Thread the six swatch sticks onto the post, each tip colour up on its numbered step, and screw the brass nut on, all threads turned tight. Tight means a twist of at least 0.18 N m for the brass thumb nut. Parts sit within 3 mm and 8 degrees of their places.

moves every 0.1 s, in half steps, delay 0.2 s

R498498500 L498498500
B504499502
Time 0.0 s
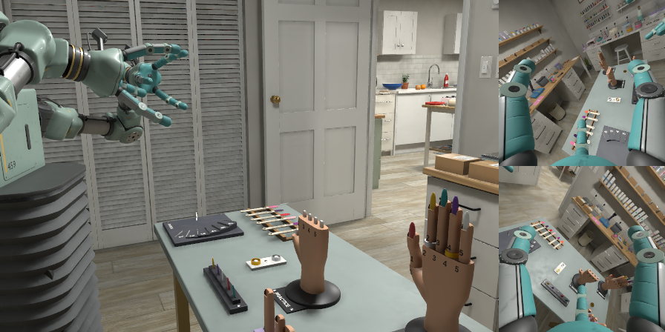C512 R453505464574529561566487426142t500418647i571541647m429541647e407521367 L446502538581507441441498419142t500582647i571459647m429459647e386543624

B513497508
B525494516
B536492522
B545491526
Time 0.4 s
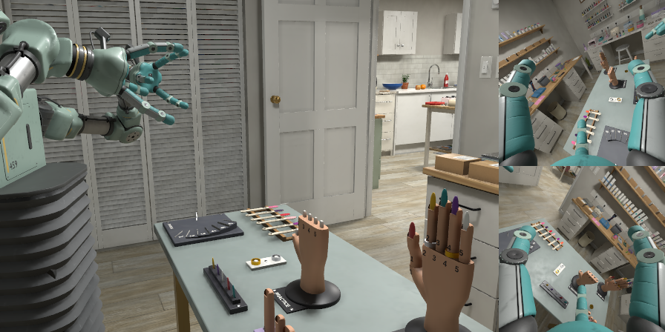C512 R456504465573529562567486427142t500418647i571541647m429541647e411521367 L448502539582507443442499418142t500582647i571459647m429459647e387543624

B549490529
B548490529
B542491526
B534493521
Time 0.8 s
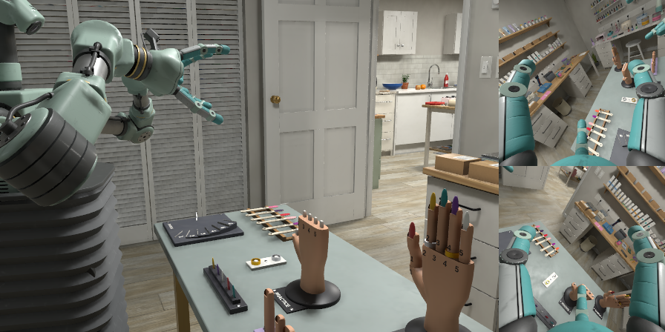C512 R480505472568530568573487433142t500418647i571541647m429541647e438521371 L466503545586508449449498414142t500582647i571459647m429459647e395543625

R486492499 B523495515
B511497507
hold
hold
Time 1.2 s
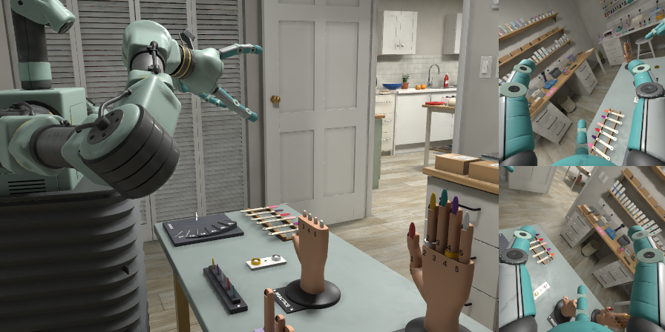C512 R494505479564529571577487437142t500418647i571541647m429541647e461520375 L475503551589507454454498411142t500582647i571459647m429459647e401543627

hold
L504500500
hold
hold
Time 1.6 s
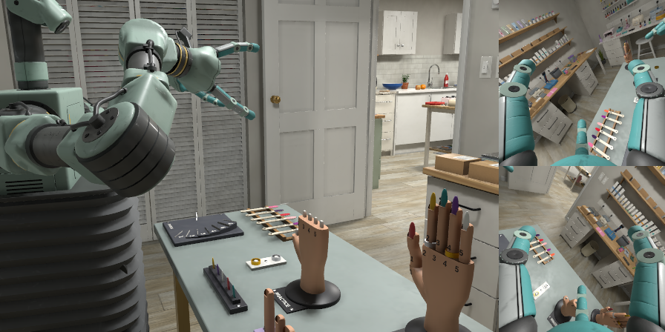C512 R492504478564529571576486437142t500418647i571541647m429541647e462520375 L474502550589507454454499411142t500582647i571459647m429459647e401543627

hold
hold
hold
hold
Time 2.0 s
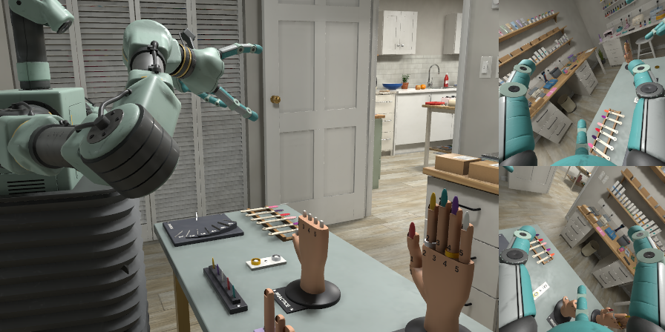C512 R493505478564529571577487437142t500418647i571541647m429541647e462521375 L475502550589507454454498411142t500582647i571459647m429459647e402543627

hold
L504506484485504512500t500493500i494503500m506503500
L510516467469510529500t500488500i489506500m511506500
L518526448451514547500t500489500i490506500m510506500
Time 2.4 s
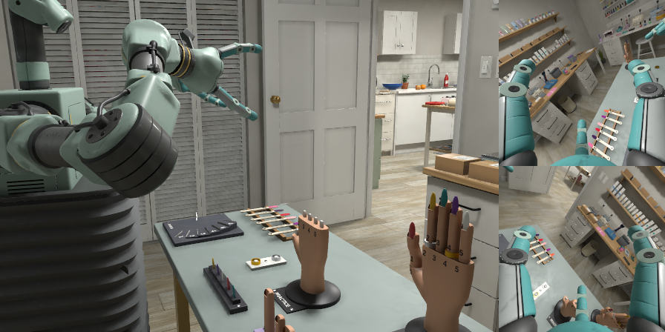C512 R493505478564529571576487437142t500418647i571541647m429541647e462521375 L475502550589507454454498411142t500582647i571459647m429459647e402543627

L523534436439516558500t500491500i491506500m509506500
L523542432434514567500t500494500i490506500m510506500
L523548434436512576500t500495500i490506500m510506500
L521550440441508580500t500495500i490505500m510505500
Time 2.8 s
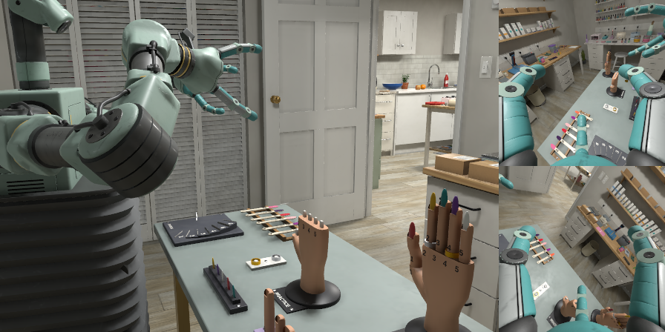C512 R493505478564529571576487437142t500418647i571541647m429541647e462521375 L478508541580516443454456423117t500567647i558467647m442467647e412547621

L518552444447502583500t500493500i490505500m510505500
L515556451452496587500t500492500i490506500m510506500
L515558457458492590500t500492500i490506500m510506500e548522451
L514562463462486590500t500491500i490506500m510506500e541520452
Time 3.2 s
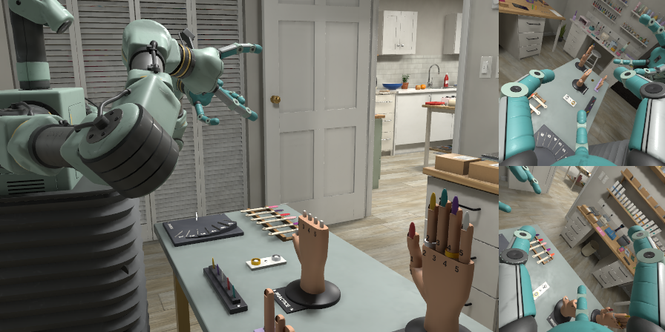C512 R493505478564529571576487437142t500418647i571541647m429541647e462521375 L482519529565531431486415449093t500560647i545474647m455474647e424554611

L513562469468480591500t500491500i490506500m510506500e537518456
L513564475474474592500t500492500i489506500m511506500
L514566481478470592500t500489500i489506500m511506500
L515568488482464591500t500488500i489507500m511507500
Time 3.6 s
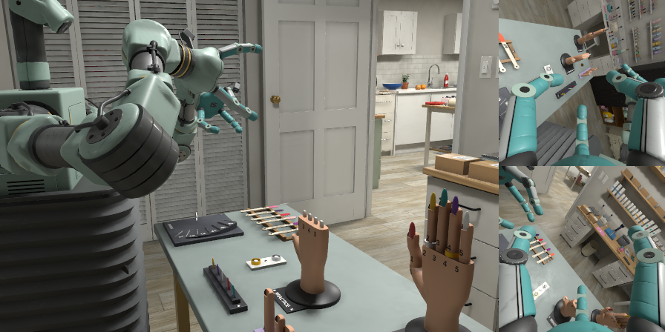C512 R493505478564529571576487437142t500418647i571541647m429541647e462521375 L484531522549547427542414472068t500549647i533481647m467481647e431558603

L517570494488460589500t500487500i490506500m510506500
L516570500495454588500t500487499i495503499m505503499
L517570506499448586500t500487499i496502499m504502499
L521570512505442581500t500497499i495503498m505503498e523494474
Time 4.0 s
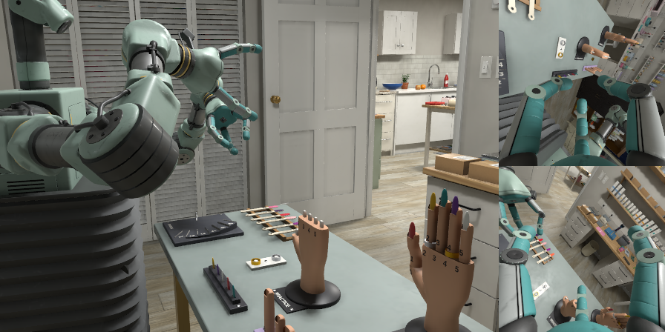C512 R493505478564529571576487437142t500418647i571541647m429541647e462521375 L487545520532564430587451496038t500534647i521488647m479488647e436558597

L522568516510438577500t500491496i484509493m516509493
L526568521512434572500t500496500i500500501m500500501
L529568525517430568500t500498501
L533566532519424562500t500500502
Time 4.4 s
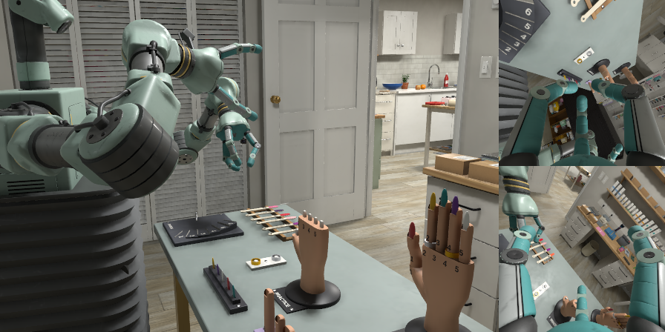C512 R493505478564529571576487437142t500418647i571541647m429541647e462521375 L491559523518579442595501530016t500523644i511494643m489494643e440557593

L535564534524422557500t500499501i503498501m497498501e521466488
L538562538527418551500e523456490
L542560543529416545500e528446487
L545556545532412538500e526450481
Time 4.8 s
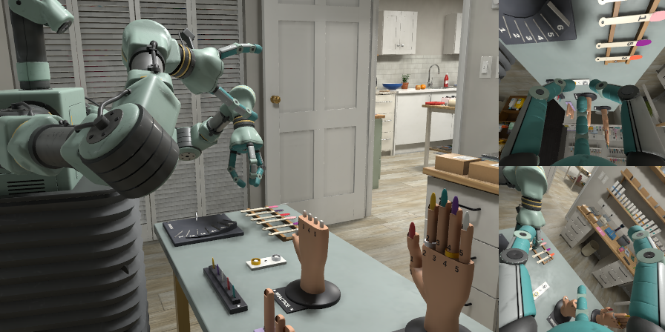C512 R493505478564529571576487437142t500418647i571541647m429541647e462521375 L497572528507591459564527572026t500522646i518490647m482490647e444554590

L549554546533410530500e531450471
L553550546534410520500e530454467
L555546546535412514500e531458457
L544540537529426507500e527470459
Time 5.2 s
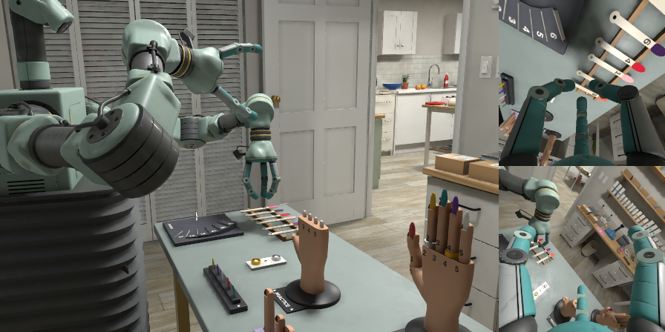C512 R493505478564529571576487437142t500418647i571541647m429541647e462520375 L506583537501598481508519598025t500521647i518490647m482490647e448544587

L531536526522446502500e520484464
L516534516512470501500e513500473
L507530511e506506485
L502528504e503514488
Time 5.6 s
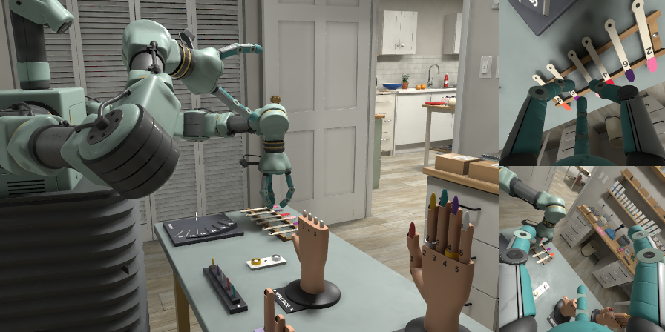C512 R493505478564529571576487437142t500418647i571541647m429541647e462521375 L515592544500600499465501594025t500521647i518490647m482490647e453538581

L500526502e501514492
L498518502500500498500
hold
hold
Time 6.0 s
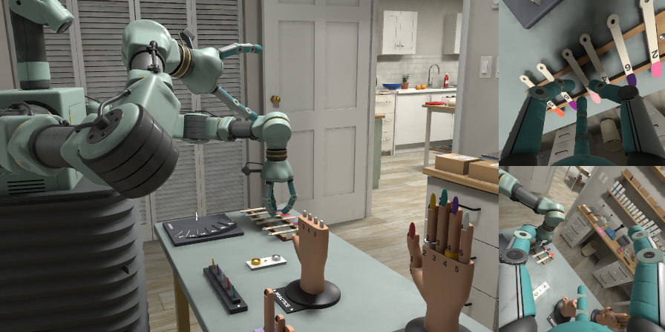C512 R493505478564529571576487437142t500418647i571541647m429541647e462521375 L516597545500600500463500593025t500521647i518490647m482490647e454540579

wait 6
L496496502
L496494502
hold
hold
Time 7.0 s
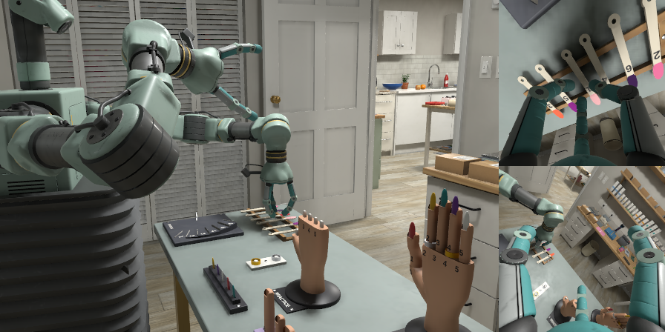C512 R493505478564529571576487437142t500418647i571541647m429541647e462521375 L515598545500600500462500593025t500521647i518490647m482490647e453540579

hold
L496506502
L496514502500498500500
L496522502
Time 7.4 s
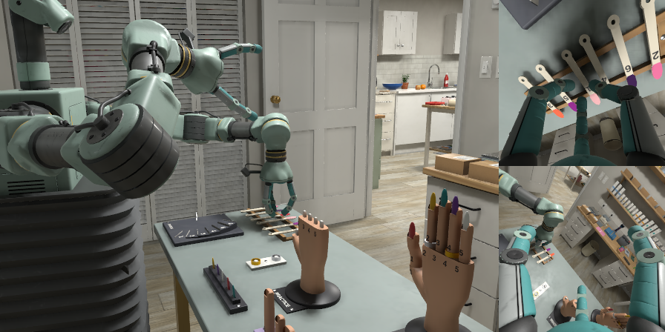C512 R493505478564529571577487437142t500418647i571541647m429541647e462521375 L515597545500600500462500593025t500521647i518490647m482490647e453540579

L498522500
L498520500
L498516500
L498510502
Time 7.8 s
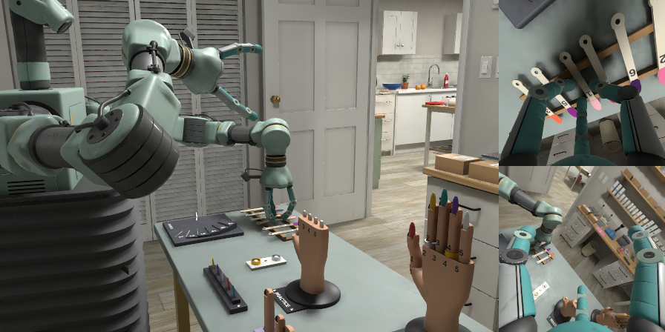C512 R493505478564529571576487437142t500418647i571541647m429541647e462521375 L515602545500600500462500592025t500521647i518490647m482490647e453542579

L496504502t500496500i496502500m504502500
L496500502t500495500i495503500m505503500
Lt500495500
L498498502i495503500m505503500
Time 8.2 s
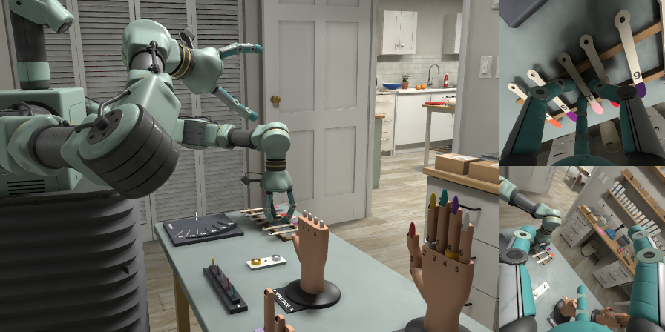C512 R493505478564529571576487437142t500418647i571541647m429541647e462521375 L515604545500600500462500592022t500519647i516490647m484490647e453544579

Lt500500499i497502500m500501500
Lt500498498i498502498m502502498
L498496502t500497499
L498486502i500501499
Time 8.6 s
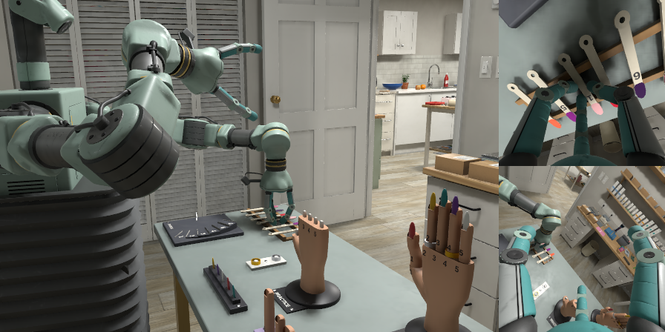C512 R493505478564529571576487437142t500418647i571541647m429541647e462521375 L515604545500600500462500592016t500518647i512492648m487492647e453544579

L496470502500504500500
L494454501500520500500
L490446499500540500500
L472452497500560500500
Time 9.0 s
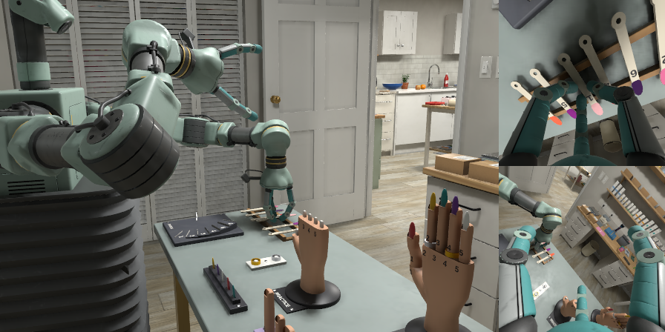C512 R493505478564529571577487437142t500418647i571541647m429541647e462521375 L515601545500600500463500593015t500517647i513492646m487492646e453543579

L450466497500572500500
L430482497500578502500
L420492495500578502500
L414496493500578502500
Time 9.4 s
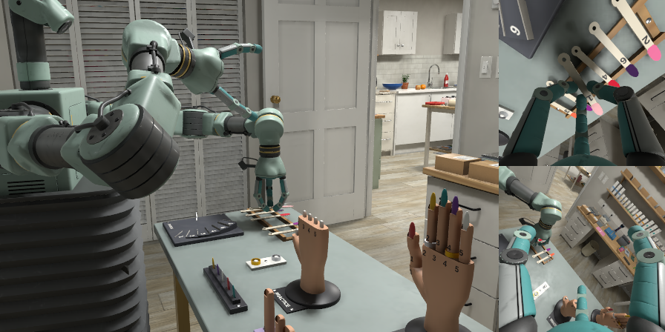C512 R493505478564529571577487437142t500418647i571541647m429541647e462521375 L509593544500600500501500600015t500517647i513492647m487492646e452537584

L414498493500578500500
L412498493498578500500
L412498495498578502500
L412498495500578502500
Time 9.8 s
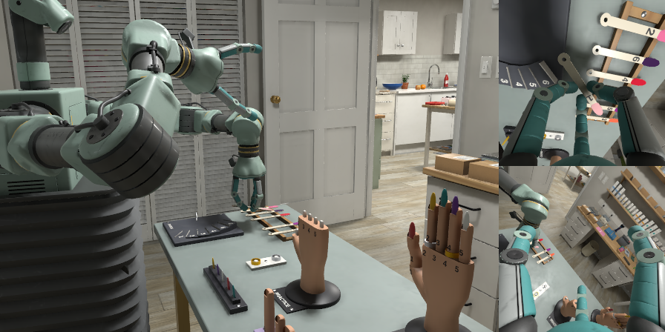C512 R493505478564529571577487437142t500418647i571541647m429541647e462521375 L494593543501600501549499587015t500517647i513492647m487492646e446535593

L414498493500578502500
L414496493500578500500
L414496493500578500500
L414498493500578500500
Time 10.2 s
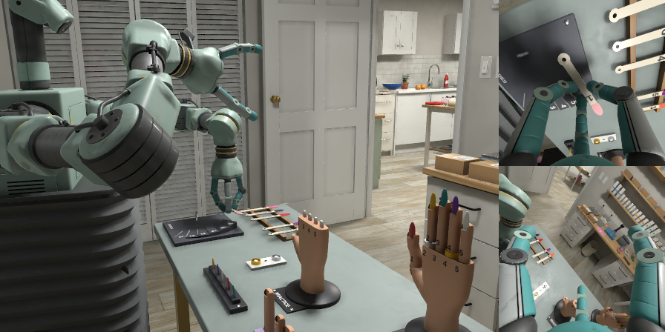C512 R493505478564529571577487437142t500418647i571541647m429541647e462521375 L478593542500600500585500552015t500517647i513492647m487492646e441533601

L414500493500576502500
L424500494500570502500
L436504497500560502500
L458512498500538502500
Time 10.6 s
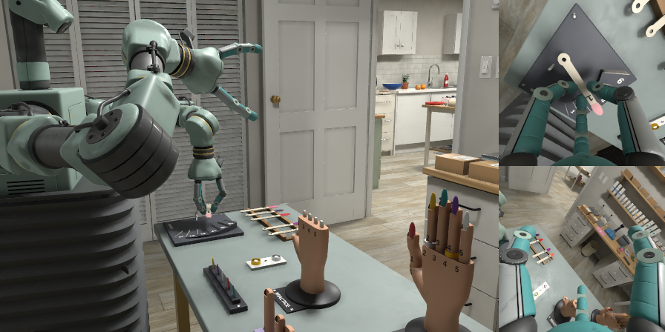C512 R493505478564529571577487437142t500418647i571541647m429541647e462521375 L463593540500600500600500505015t500517647i513492647m487492646e438530605

L476518497500518500500
L490514499
hold
hold
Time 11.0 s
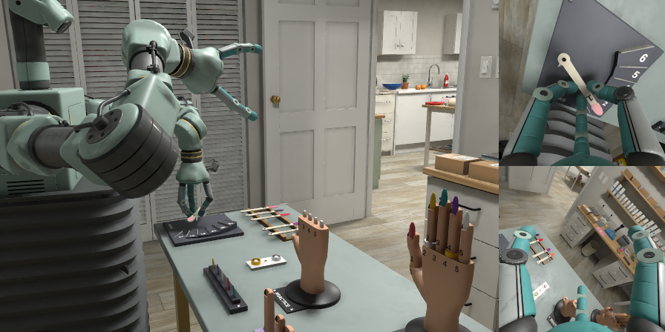C512 R493505478564529571576487437142t500418647i571541647m429541647e462521375 L456596540500600500598500482015t500517647i513492647m487492646e436530607

hold
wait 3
L486498499
L476498497
L474500497
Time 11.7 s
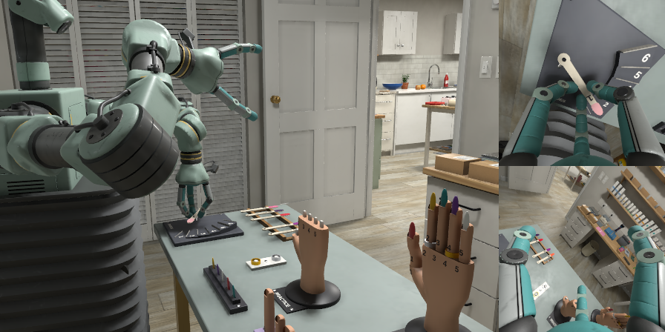C512 R493505478564529571577487437142t500418647i571541647m429541647e462521375 L456596540500600500598500482015t500517647i513492647m487492646e436530607

L480502498
L488502499
L494502499
L498502500
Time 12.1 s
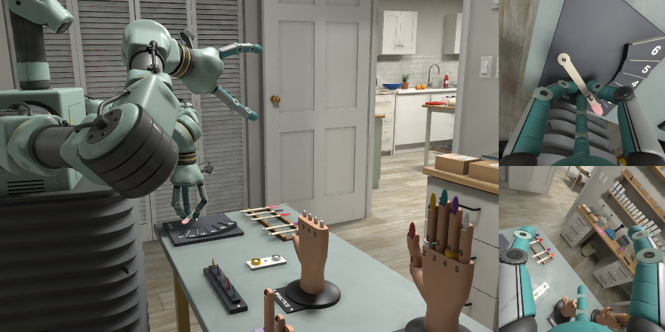C512 R493505478564529571577487437142t500418647i571541647m429541647e462521375 L452597539500600500598500482015t500517647i513492647m487492646e436531607

L498504500
L498504500
L498504502
L498502502
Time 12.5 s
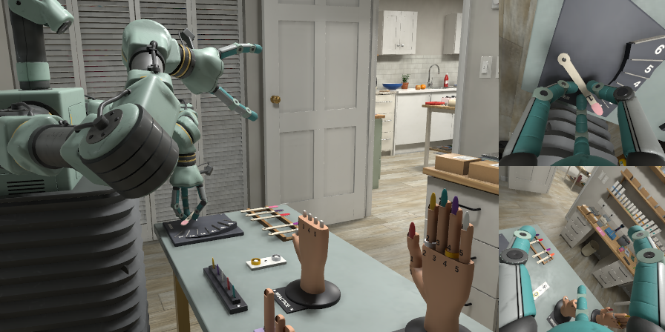C512 R493505478564529571576487437142t500418647i571541647m429541647e462521375 L452598539500600500598500482015t500517647i513492647m487492646e436532607

hold
hold
L498498500
hold
hold
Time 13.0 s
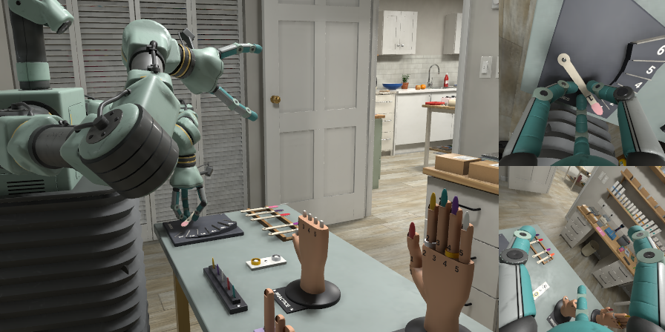C512 R493505478564529571576487437142t500418647i571541647m429541647e462521375 L452598539500600500598500482015t500517647i513492647m487492646e436532607

hold
L498504500500502500500
L498510500
L498516500
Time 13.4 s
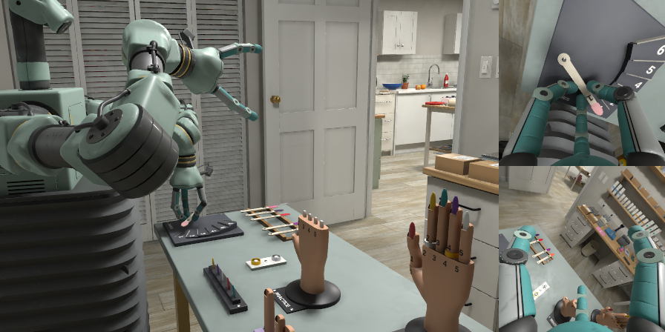C512 R493505478564529571576487437142t500418647i571541647m429541647e462521375 L452598539500600500598500482015t500517647i513492647m487492646e436532607

L498518500
L496514500
L496508502i499502499
L498502502t500499499i500501499m500501500
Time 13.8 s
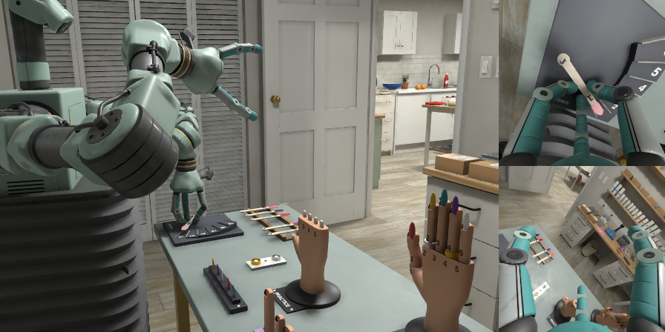C512 R493505478564529571576487437142t500418647i571541647m429541647e462521375 L452602539500600500598500482015t500517647i513492647m487492646e436534607

Lt500502499i503499500m497499500
Lt500503499i505498500m495498500
L498498500t500503500i505498501m495498501
hold
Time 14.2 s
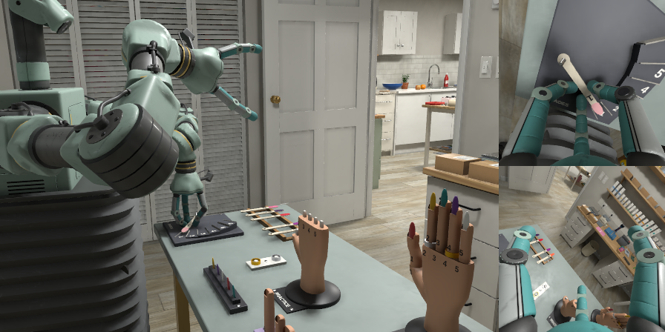C512 R493505478564529571576487437142t500418647i571541647m429541647e462521375 L451602539500600500598500482018t500519646i514491646m486491646e435535607

L498496500i502499500m498499500
L498482500500496500500
L500466502500488500500
L507452507500466500500
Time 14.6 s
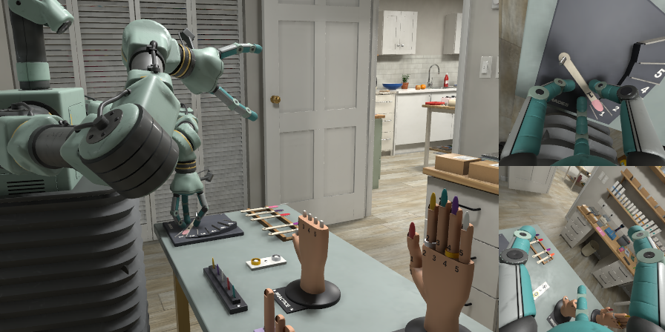C512 R493505478564529571576487437142t500418647i571541647m429541647e462521375 L451602539500600500598500482025t500521647i518490647m482490647e435535607

L519450514500444500500
L539462526500426500500
L556480538500420500500
L569494548500418500500
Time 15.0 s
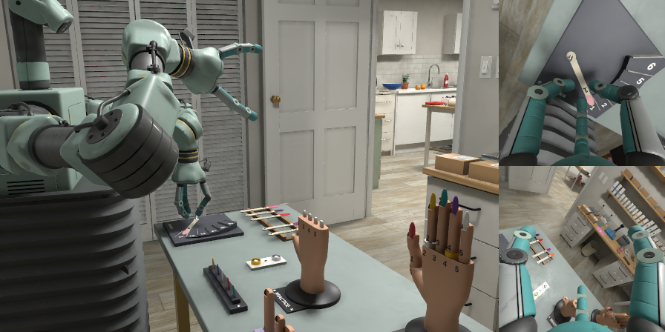C512 R493505478564529571576487437142t500418647i571541647m429541647e462521375 L454594541500600500600500506026t500521647i518489646m482489646e435532607

L573498550500420498500
L575498550500420498500
L575498548500420498500
L575498550500418500500
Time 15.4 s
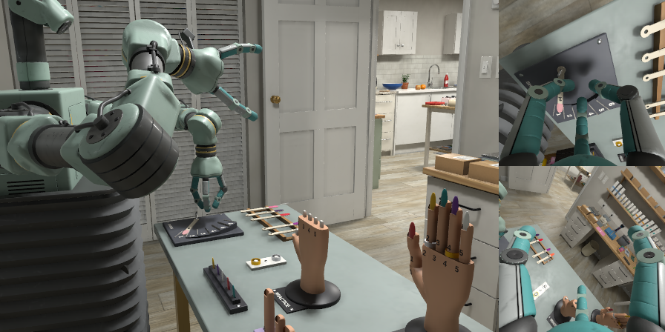C512 R493505478564529571576487437142t500418647i571541647m429541647e462521375 L467593549500600500583500555026t500521647i518489646m482489646e432533610

L575498550500420500500
L573498550500420498500
L573498548500420498500
L573498548500418498500
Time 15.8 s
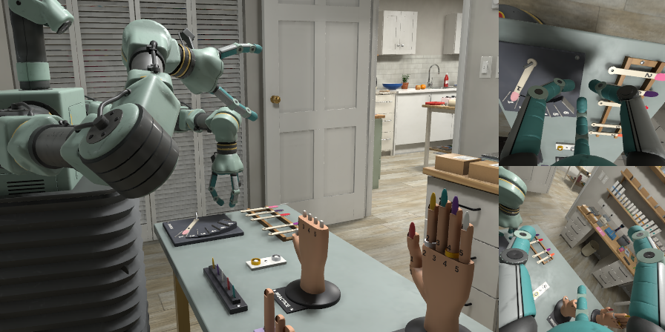C512 R493505478564529571576487437142t500418647i571541647m429541647e462521375 L481593558499600500544501590026t500521647i518489646m482489646e432535609

L573498548502420500500
L571498548502422500500
L568500543500428500500
L549508533500446498500
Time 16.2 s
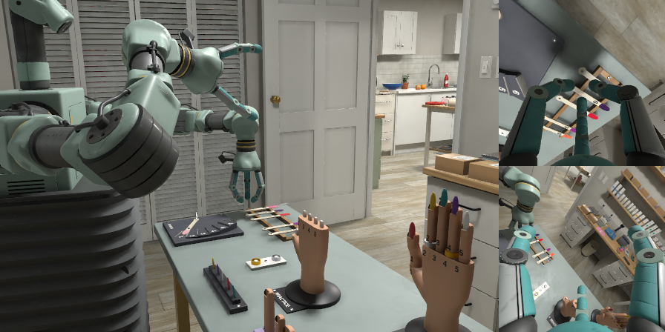C512 R493505478564529571576487437142t500418647i571541647m429541647e462521375 L495593567499600500494500600026t500521647i518489646m482489646e436536606

L528520519500468498500
L509528509
L502528502
L498518500
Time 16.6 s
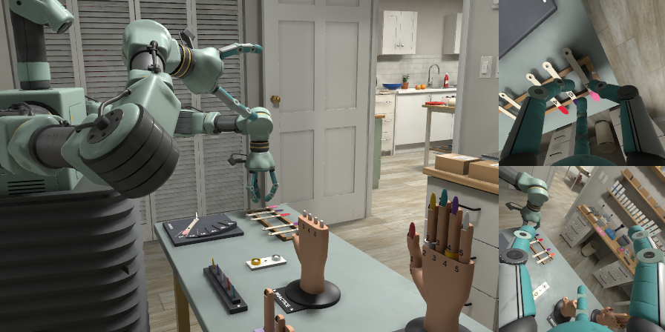C512 R493505478564529571576487437142t500418647i571541647m429541647e462521375 L504596573499600499463500593026t500521647i518489646m482489646e439538602

hold
L498500500
hold
hold
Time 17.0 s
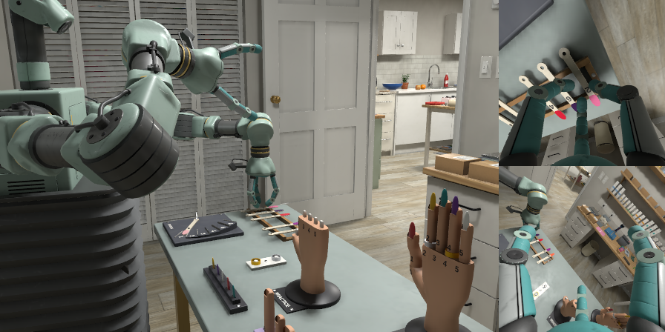C512 R493505478564529571576487437142t500418647i571541647m429541647e462521375 L504599573500600500463500593026t500521647i518489646m482489646e439541601

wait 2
L496508500500498500500
L496516500
L496520500
L498516500
L498510500
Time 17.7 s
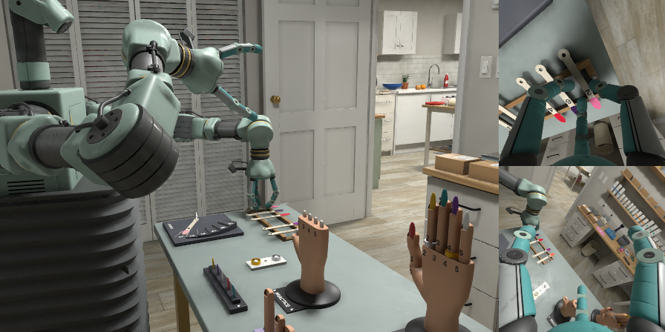C512 R493505478564529571576487437142t500418647i571541647m429541647e462521375 L504602573500600500462500592026t500521647i518489646m482489646e439542601

L498506502t500496500i497502500m503502500
Lt500495500i496502500m504502500
Lt500495500i496502500m504502500
Lt500495500i496502500m504502500
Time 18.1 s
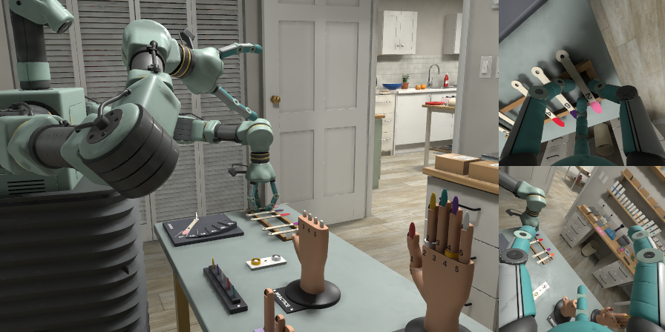C512 R493505478564529571576487437142t500418647i571541647m429541647e462521375 L504604573500600500462500592023t500519647i517490646m483490646e439543601

Lt500500499i496503500m500501500
Li496503500m499500500
Lt500498499i499501499m501501499
Lt500495499i499502499m503502499
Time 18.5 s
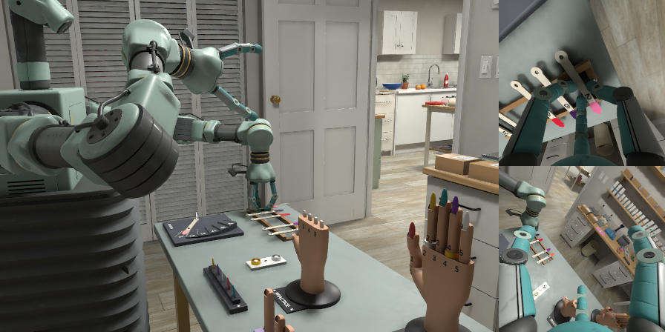C512 R493505478564529571576487437142t500418647i571541647m429541647e462521375 L504604573500600500462500592018t500517647i513491647m485491647e439543601

L498496500i500501499
L498484500t500497499i499502499m502502499
L496470498502504498500
L494452497502520498500m501503499
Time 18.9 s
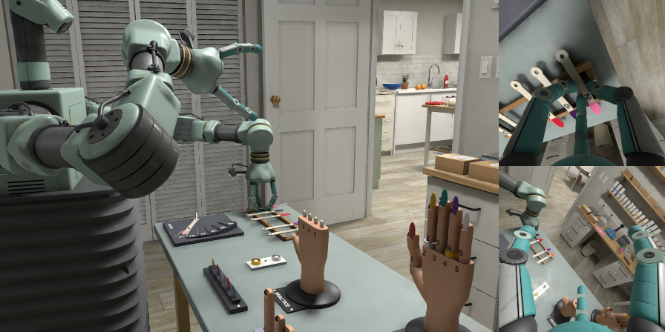C512 R493505478564529571576487437142t500418647i571541647m429541647e462521375 L504604573500600500462500592016t500516647i513491647m486491646e439543601

L489444493500540500500
L472452481500560500500
L451468467500572500500
L432484455500578500500
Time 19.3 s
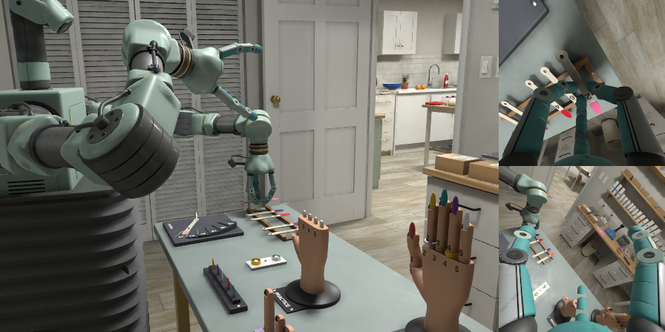C512 R493505478564529571577487437142t500418647i571541647m429541647e462521375 L503596572500600500477500597016t500517647i513492647m486492646e439539602

L423492448500580502500e482502518
L420498443500580502500e484504514
L418500443500580502500e489500511
L418498443500578502500
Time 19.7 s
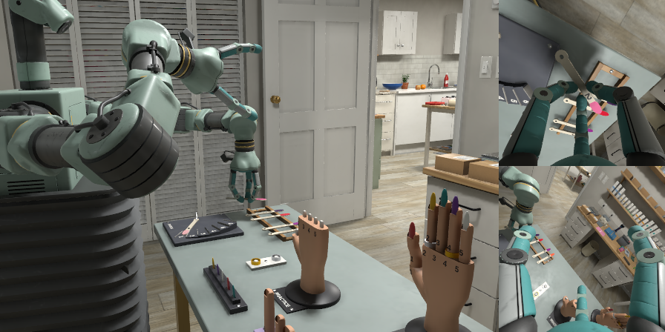C512 R493505478564529571577487437142t500418647i571541647m429541647e462521375 L491593564500600501527499596016t500517647i513492647m486492646e436535606

L418498443500580502500
L420498441500580500500
L418498443498580500500
L418498443498578502500
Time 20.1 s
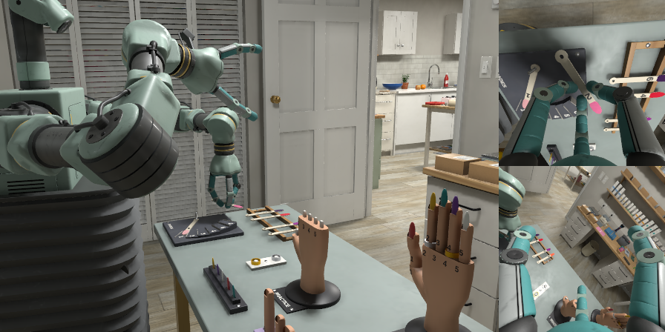C512 R493505478564529571576487437142t500418647i571541647m429541647e462521375 L476593553500600501571499571016t500517647i513492647m486492646e434535608

L419498445500578502500
L429500450500572502500
L440504457500562500500
L461512474500538500500
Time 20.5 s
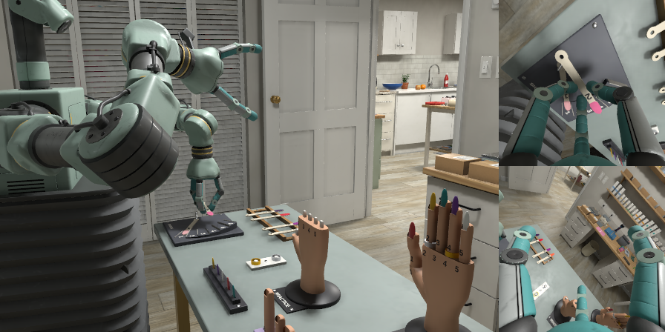C512 R493505478564529571576487437142t500418647i571541647m429541647e462521375 L461593542500600501596500527016t500517647i513492647m486492646e435533608

L479518486
L492514497
hold
hold
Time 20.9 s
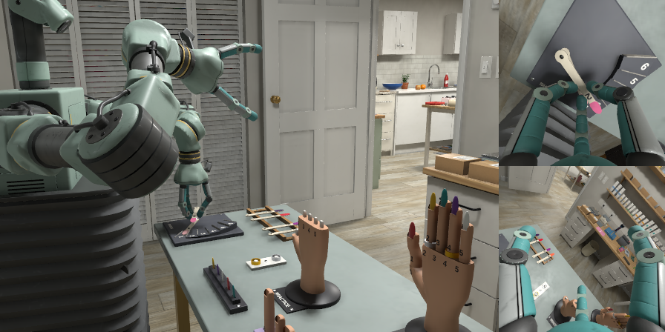C512 R493505478564529571576487437142t500418647i571541647m429541647e462521375 L455596537500600501600500505016t500517647i513492647m486492646e437533605

hold
L498498500
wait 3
L496502500500502500500
L494504499
L494504499498502500500
